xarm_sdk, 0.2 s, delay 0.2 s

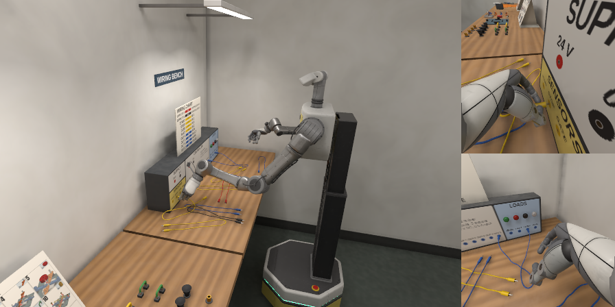R 481 -398 184, 35 49 -80, 82 -57 0, 12, tips 16 31 122, 18 71 124, 7 47 80, -11 44 71. L 766 323 54, 56 -11 -82, 6 -98 17, 0, tips 18 -39 122, 20 -60 124, 7 -48 69, -11 -46 61. Base. Camera 133 1687 932, 22 -90 -37, -97 -25 2
right.set_servo_cartesian([481.5, -398.0, 183.6, 179.9, -37.2, 55.0])
right.set_gripper_position(99)
right.move_thumb(16.4, 30.7, 121.9)
right.move_index(17.7, 71.2, 123.8)
right.move_middle(6.5, 46.9, 79.8)
right.move_ring(-10.7, 43.8, 71.4)
left.set_servo_cartesian([765.7, 322.8, 53.9, 168.2, -33.0, 10.2])
left.set_gripper_position(0)
left.move_thumb(17.8, -38.8, 121.8)
left.move_index(19.6, -60.4, 123.7)
left.move_middle(7.2, -48.2, 68.6)
left.move_ring(-10.7, -46.2, 60.9)
base.move(0.0, 0.0, 0.0)

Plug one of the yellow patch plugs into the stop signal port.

right.set_servo_cartesian([481.7, -398.1, 183.5, 179.9, -37.1, 55.0])
right.set_gripper_position(102)
right.move_thumb(16.5, 30.2, 121.9)
right.move_index(17.5, 70.8, 123.7)
right.move_middle(6.5, 47.2, 80.0)
right.move_ring(-10.7, 43.7, 71.5)
left.set_servo_cartesian([776.6, 322.4, 53.6, 168.2, -33.0, 10.2])
left.move_thumb(18.8, -59.8, 112.8)
left.move_index(23.0, -40.2, 111.4)
left.move_middle(7.2, -48.2, 68.0)
left.move_ring(-10.7, -45.9, 61.0)
